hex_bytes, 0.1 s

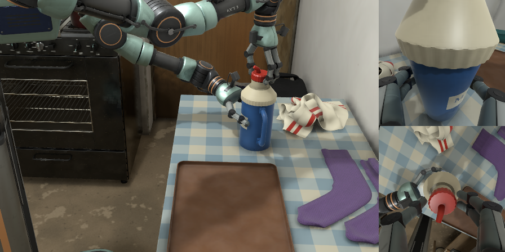R 205 509 1183, 0 100 -1, 54 -1 -84, 58, tips 0 -38 146, 12 36 146, -12 37 146. L 204 646 1186, 69 30 -66, -69 1 -72, 88, tips 0 55 145, 12 -50 147, -12 -51 147. Base. Camera 741, 0 50 87, 100 0 0

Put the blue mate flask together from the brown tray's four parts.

8008008007FD80856C8B38008008008008008008008008008008008008008008006B4800800800800800800800800800800800800
